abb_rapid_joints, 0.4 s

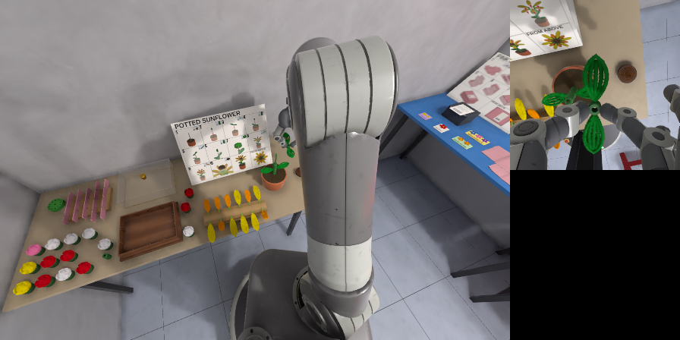R joints -38 23 -36 103 -3 69 57, 577 82 235, 1 1 -100, 18 -98 0, 12, tips 0 -19 175, 30 94 176, 0 16 177, -30 94 176. Torso joints 702. Base. Camera 13 164 812, 58 6 -81, 10 -99 0
MoveAbsJ [-38.0,23.2,-35.9,102.7,-2.8,68.8,56.6], vmax, fine, tool0;
g_MoveTo 11.8;
Set_thumb [0.0,-18.9,175.2];
Set_index [30.3,93.9,176.0];
Set_middle [0.0,16.2,177.4];
Set_ring [-30.3,93.9,176.0];
Set_torso [702.0];
Set_base [0.0,0.0,0.0];

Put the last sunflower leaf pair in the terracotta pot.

MoveAbsJ [-41.1,17.4,-34.1,107.7,-7.7,68.9,51.1], vmax, fine, tool0;
g_MoveTo 0.0;
Set_thumb [0.0,-12.2,172.5];
Set_index [30.3,94.0,176.0];
Set_middle [0.0,6.3,173.4];
Set_ring [-30.3,94.0,176.0];
Set_base [-0.1,0.0,0.0];
